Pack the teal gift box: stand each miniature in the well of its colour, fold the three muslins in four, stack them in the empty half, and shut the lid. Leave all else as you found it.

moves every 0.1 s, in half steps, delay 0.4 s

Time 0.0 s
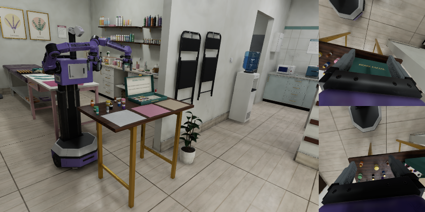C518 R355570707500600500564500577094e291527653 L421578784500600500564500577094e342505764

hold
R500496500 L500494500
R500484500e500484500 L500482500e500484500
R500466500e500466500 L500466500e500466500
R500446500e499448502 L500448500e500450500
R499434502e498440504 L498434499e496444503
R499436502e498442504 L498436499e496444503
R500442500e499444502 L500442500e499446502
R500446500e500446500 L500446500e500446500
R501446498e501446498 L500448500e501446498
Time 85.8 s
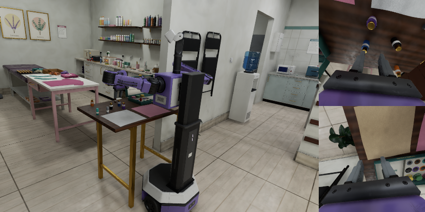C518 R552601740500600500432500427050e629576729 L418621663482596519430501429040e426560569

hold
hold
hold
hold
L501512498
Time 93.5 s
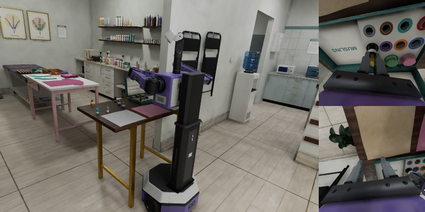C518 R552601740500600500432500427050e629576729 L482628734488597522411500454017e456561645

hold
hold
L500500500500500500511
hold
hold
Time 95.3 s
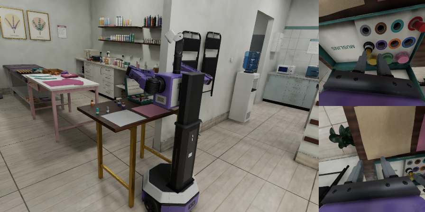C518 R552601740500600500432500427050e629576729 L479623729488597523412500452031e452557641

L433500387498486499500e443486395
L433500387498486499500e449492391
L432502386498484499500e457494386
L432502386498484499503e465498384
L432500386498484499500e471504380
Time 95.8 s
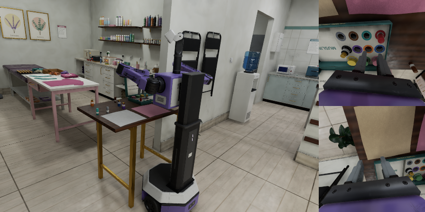C518 R552601740500600500432500427050e629576729 L466622708486596522417500444034e437552622

L433500387497486501500e478508377
L433500387499486502500e485516372
L433502387499486502503
L435502393498486499500
L441502403498488499500
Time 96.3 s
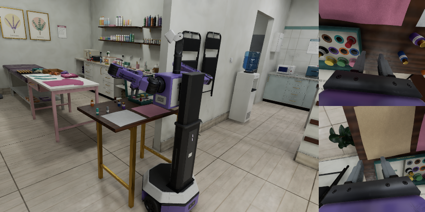C518 R552601740500600500432500427050e629576729 L452622685484597521423501436037e428551598

L455504424498490499500
L468508446
L482508470
hold
hold
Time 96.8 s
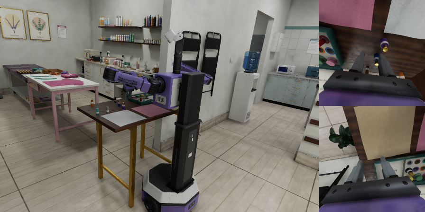C518 R552601740500600500432500427050e629576729 L439622663482596519429501429040e427555572

hold
L498512499500498500500
L497524501
L499536502
L500540500e495518509
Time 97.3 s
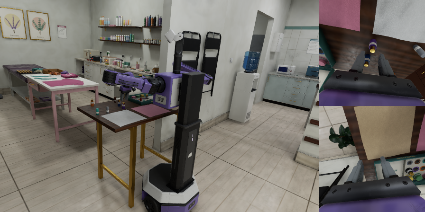C518 R552601740500600500432500427050e629576729 L435623656482597518431501427040e428557564

L500538500e495516504
L501534498e496516503
L501522498e498510504
hold
hold
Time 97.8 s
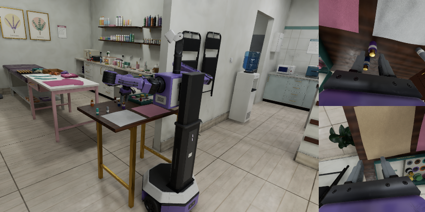C518 R552601740500600500432500427050e629576729 L435628656482597518432501427040e427559565

L500500500500500500495
hold
L500500500500500500495
hold
L500500500500500500495
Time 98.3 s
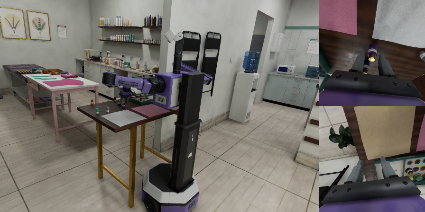C518 R552601740500600500432500427050e629576729 L435632656482597518432501427039e427561566

hold
L500500500500500500495
hold
L500502500500500500495
hold
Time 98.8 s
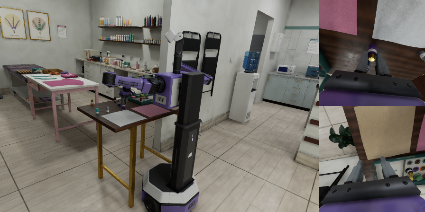C518 R552601740500600500432500427050e629576729 L435632656482597518432501427025e427561566

L500502500500500500495
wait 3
L500488500
L500472500
L499442502
L501420503
L504402509
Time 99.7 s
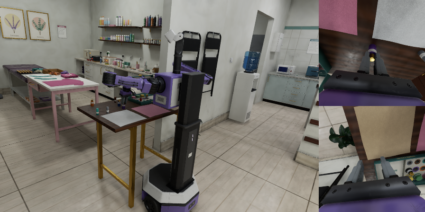C518 R552601740500600500432500427050e629576729 L435632656481597518432501427017e427561566

L513402523499504502500e504462518
L529430552499508502500
L545464581500512500500
L558490604500514500500
L562500613500516500500e499472624
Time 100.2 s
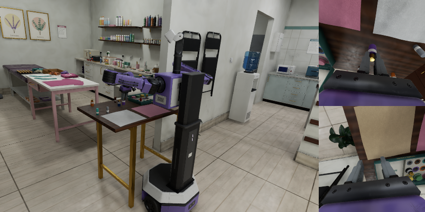C518 R552601740500600500432500427050e629576729 L435620656482597518432501427017e428556565

L564502614500516500500e505482625
L567504613501518498500e513492625
L567504613503518499500e520494620
L566504615503518499500e528496617
L564504614503516499500e533506615
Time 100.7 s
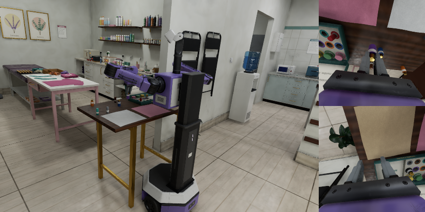C518 R552601740500600500432500427050e629576729 L443612672482597519427500432017e428548582

L564504614503516499500e542508613
L564504614502516501500e548514610
L564504614502516501500e554518606
L563504611502516501500e559522602
L558506604503516499500e558526590
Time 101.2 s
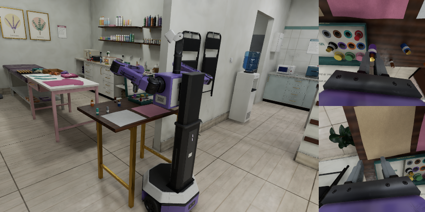C518 R552601740500600500432500427050e629576729 L456612695485597520419500441017e432546607

L549516583503514499500e550528572
L534530559e536530551
L519544533e520528531
L505552516502502501500e507528517
L500552504e500526509
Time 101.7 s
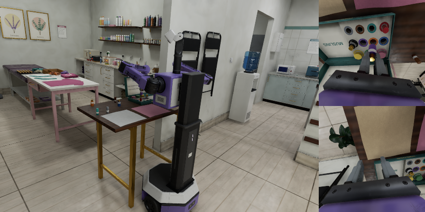C518 R552601740500600500432500427050e629576729 L469613718487597522413500451017e443550629

L497544501
L500530500
hold
hold
hold
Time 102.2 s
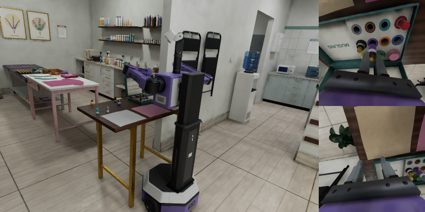C518 R552601740500600500432500427050e629576729 L474621726488597523411500454017e448555637

hold
L499500497
L499502497
L499506497
L501512498
L501516498
L501516498
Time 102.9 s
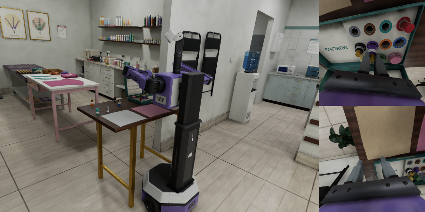C518 R552601740500600500432500427050e629576729 L474625726488597523411500454017e447557637

L500516500
L500516500
L500516500
L500516500
hold
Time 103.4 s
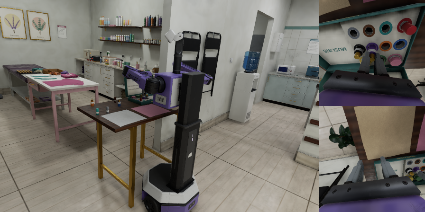C518 R552601740500600500432500427050e629576729 L474628725488597523411500454017e447558637

hold
hold
hold
L500500500500500500511
hold
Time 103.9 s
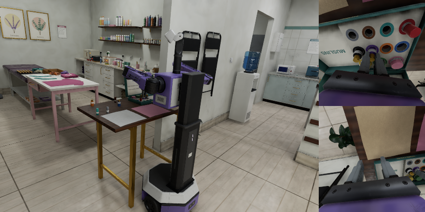C518 R552601740500600500432500427050e629576729 L474631725488597523411500454017e447559638

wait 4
L501484498e496500495
L497470496
L484454487
L467450473500500500504
L439460454e455478444
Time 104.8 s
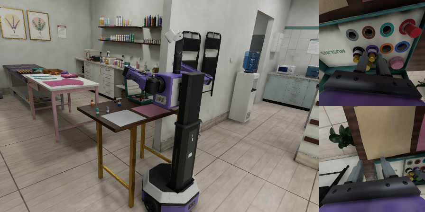C518 R552601740500600500432500427050e629576729 L474631725488597523411500454028e447559638

L417476435498500499506e440490425
L400490424e435496410
L394496418500500500503e437500405
L392498417e444502402
L394498418e451506401
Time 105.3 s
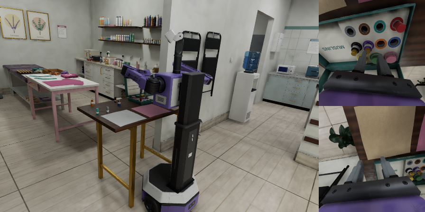C518 R552601740500600500432500427050e629576729 L470623722488596523411500455032e444556633

L392498422498498499500e459508403
L389498423498496499500e467510410
L387498428498490499500e474510413
L385500431499484502503e480512423
L383500435499480502500e485512431
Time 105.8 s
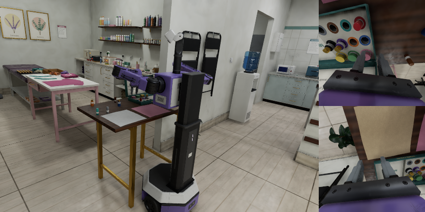C518 R552601740500600500432500427050e629576729 L449621706488596524411501454038e431556613

L382502437499480502500e489510435
L379502438498480499500e492514443
L379502438498480499500
L379502438500480500500
L381502438499478502500
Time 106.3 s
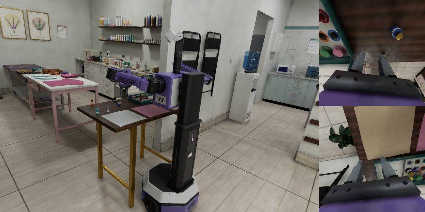C518 R552601740500600500432500427050e629576729 L425621691487596523414501448041e426558596

L381500438499478502500e498512470
L381500438499478502500e499514472
L381502438500480500500e498514483
L381500438500480500500e499510488
L384500440500480500500e500508496
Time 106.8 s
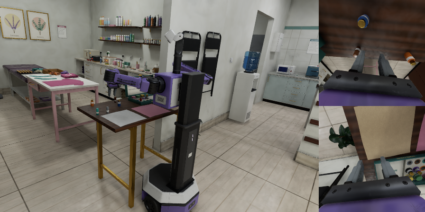C518 R552601740500600500432500427050e629576729 L401622678484597520423501436041e424560585

L396502444499482502500e498508504
L417504456499486502500e499508506
L444508470499490502500e498508508
L469506486e500506504
L487502495
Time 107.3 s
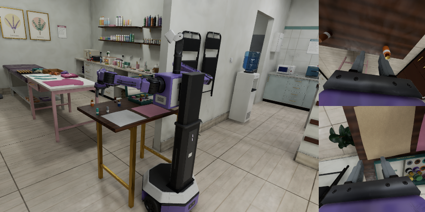C518 R552601740500600500432500427050e629576729 L376622666482597517433501426041e424562581

hold
hold
hold
L498514499
L497526501
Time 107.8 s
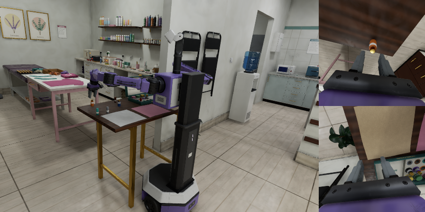C518 R552601740500600500432500427050e629576729 L364623659480597516438500421041e424564583

L497536501
L497538501
L499536502
L500534500
L500524500
hold
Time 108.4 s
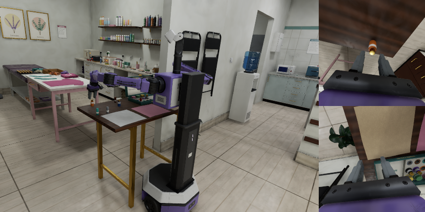C518 R552601740500600500432500427050e629576729 L364626660480597516438500421041e424565583

hold
L500500500500500500495
hold
L500500500500500500495
hold
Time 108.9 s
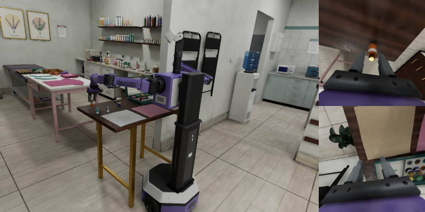C518 R552601740500600500432500427050e629576729 L364632660480597516439500421041e424567584

L500500500500500500495
hold
L500500500500500500495
L500500500
L500502500500500500495
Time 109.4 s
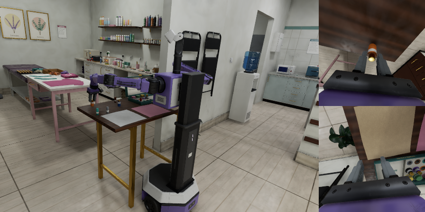C518 R552601740500600500432500427050e629576729 L364632660480597516439500421031e424567584

hold
L500502500500500500495
hold
hold
hold
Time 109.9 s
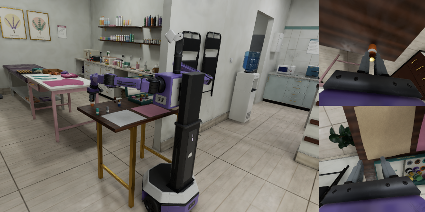C518 R552601740500600500432500427050e629576729 L364632660480597516439500421018e424567584

L500488500
L500470500
L500438500e501486494
L502414501
L515400506
L531404514
L561432530
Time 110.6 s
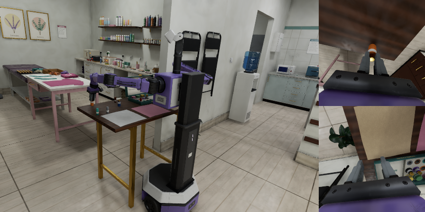C518 R552601740500600500432500427050e629576729 L364629660480597516439500421017e424566584

L589464545
L609488554e504486497
L618496559
L618498559
L620500560
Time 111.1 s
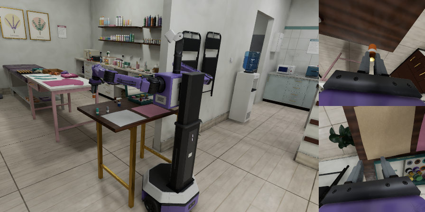C518 R552601740500600500432500427050e629576729 L370612663479597516439500421017e424560582

L620502560e505482530
L620500560e505482537
L620500560e508480545
L618500559e509480550
L618500559e513478557
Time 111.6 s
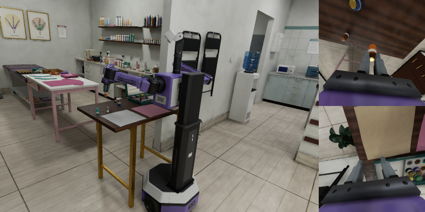C518 R552601740500600500432500427050e629576729 L394611675479597516439500421017e425556584

L620498560e516478563
L619500562e520478568
L618502563501502498500e524482574
L616504567501512498500e527486576
L614504570502522501500e529492577
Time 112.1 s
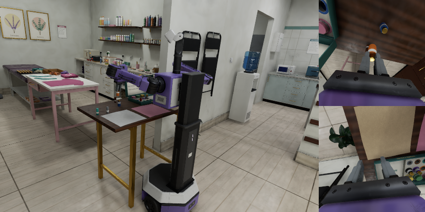C518 R552601740500600500432500427050e629576729 L418611687479597515439500421017e427552594

L613506572502530501500e531500578
L611506576500536500500e535504578
L610506575501536498500e537512579
L604508572501536498500e541516576
L584516559503530499500e533520561
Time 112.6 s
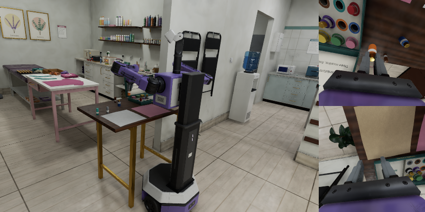C518 R552601740500600500432500427050e629576729 L442612701481597517433500426017e432548609

L561530542502522501500e526522548
L534542525e513526530
L517552511500506500500
L505552503
L500546500
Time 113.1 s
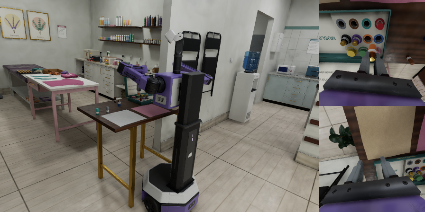C518 R552601740500600500432500427050e629576729 L463614715485597521417500444017e439550625

L500530500
hold
hold
hold
hold
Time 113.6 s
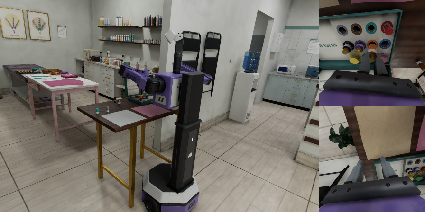C518 R552601740500600500432500427050e629576729 L466624717486597522415500447017e441555629

L501500498
L501502498
L501506498
L501510498
L501514498
L501516498
L498518499
L500518500
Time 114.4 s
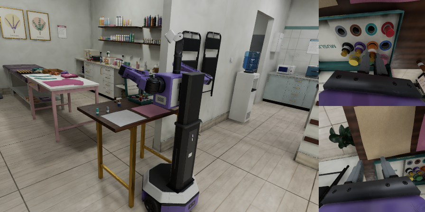C518 R552601740500600500432500427050e629576729 L466625717486597522415500447017e441556630

L500516500e495514497
L500514500
L500510500
hold
hold
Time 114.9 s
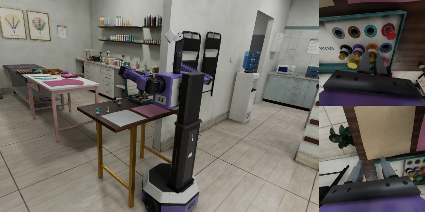C518 R552601740500600500432500427050e629576729 L466629717486597522415500447017e441557630

hold
L501500498500500500511
hold
hold
hold
hold
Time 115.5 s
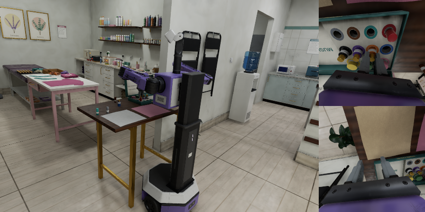C518 R552601740500600500432500427050e629576729 L466631717486597522415500447017e441559630

hold
L498488499
L496474498
L490456490
L479450480501498498503
L457460457501494498500e468480449
L436476436500492500504e456488429
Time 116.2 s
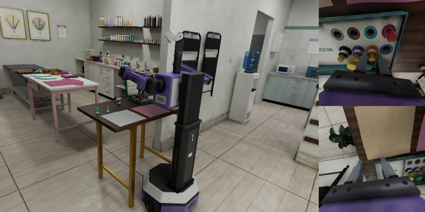C518 R552601740500600500432500427050e629576729 L466630717486597522415500447028e441559630

L422490422500490500500e451496414
L416496416500490500506e453498406
L415498413500490500500e458500405
L415500413498490499500e463502403
L416500412498490499500e469504402
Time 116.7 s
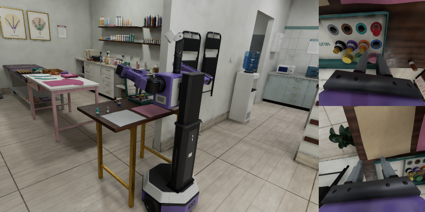C518 R552601740500600500432500427050e629576729 L459622710486597522417500444028e437554623

L415500413498490499504e474508400
L415500413499490502500e480510401
L415500413499490502500e487510402
L419500418499492502500e492514409
L429500426498492499500e496514418
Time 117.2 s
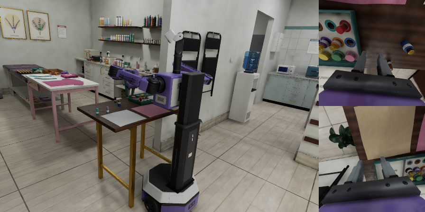C518 R552601740500600500432500427050e629576729 L442622692485597521421501439038e428554603

L446504444498494499500
L462506461498496499503
L479506480
hold
hold
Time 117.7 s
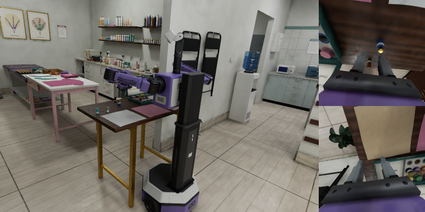C518 R552601740500600500432500427050e629576729 L425622675483597520425501434038e425557583

hold
hold
L500500500
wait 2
L500512500
L500524500
L500534500
L500538500
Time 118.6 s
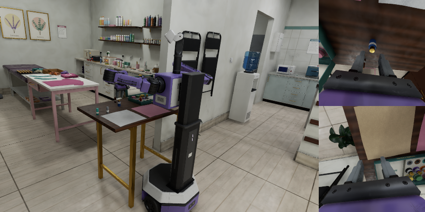C518 R552601740500600500432500427050e629576729 L421623672483597519426500433041e425558578

L500536500
L500532500
L500522500
hold
L500504500502498501500
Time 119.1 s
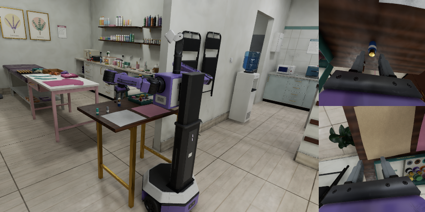C518 R552601740500600500432500427050e629576729 L421628672483597519426500433041e425559579

L500500500502498501495
hold
L501500498500500500500
L501500498500500500495
hold
